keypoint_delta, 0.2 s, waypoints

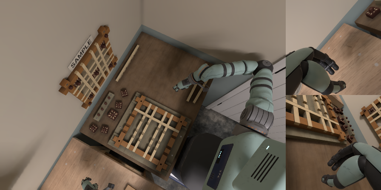R 225 1009 331, -1 100 1, -98 -1 -21, 20, tips 12 23 105, 18 56 105, 4 56 106. L -248 981 -172, 0 100 0, 88 0 -48, 25, tips 12 -20 104, 18 -58 105, 4 -58 105. Base. Camera 1091, 0 96 28, 100 0 0

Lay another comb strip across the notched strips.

R525500529508501493497501506t500499500i500500500m500500500 L500500500504500498496500502t500500500i499500500m500500500
